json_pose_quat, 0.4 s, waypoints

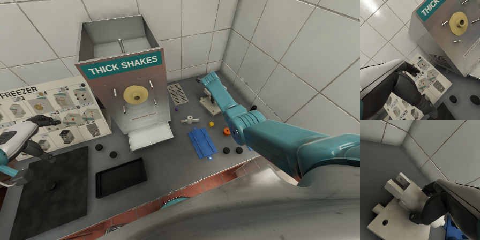R 585 -425 753, 0 0 -100, 22 -97 0, 38, tips 15 20 125, 24 73 126, 7 73 125. L 448 279 968, 31 -5 -95, -94 16 -31, 96, tips 15 12 123, 21 -106 124, 4 -106 125. Base. Camera 138 -25 1344, 53 -20 -82, -35 -94 0
{"right": {"position": [0.585, -0.425, 0.753], "rotation": [0.001, -0.994, -0.112, 0.001], "gripper": 0.038, "thumb": [0.015, 0.020, 0.125], "index": [0.024, 0.073, 0.126], "middle": [0.007, 0.073, 0.125]}, "left": {"position": [0.448, 0.279, 0.968], "rotation": [0.101, -0.638, 0.754, -0.120], "gripper": 0.096, "thumb": [0.015, 0.012, 0.123], "index": [0.021, -0.106, 0.124], "middle": [0.004, -0.106, 0.125]}, "base": [0.000, 0.000, 0.000]}

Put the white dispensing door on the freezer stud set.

{"right": {"position": [0.585, -0.424, 0.762], "gripper": 0.019, "thumb": [0.019, 0.053, 0.114], "index": [0.022, 0.054, 0.121], "middle": [0.006, 0.056, 0.120]}, "left": {"position": [0.448, 0.280, 0.968]}}
